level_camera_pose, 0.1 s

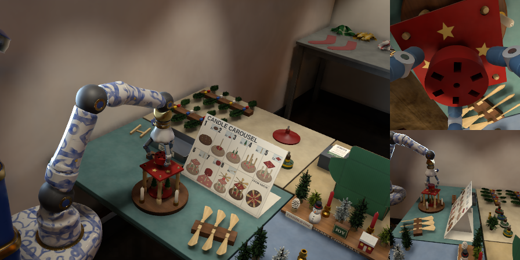R -49 994 1442, 2 100 0, 100 -2 -6, 72, tips 0 -44 146, 38 22 146, -39 22 146. Base. Camera 1937, 4 51 86, 100 -9 0
R488749610502600500600498494072t500500500i500500500m500500500 B500500500

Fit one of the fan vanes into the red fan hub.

R488748610502600500600498494074t500499501i501500500m499500500
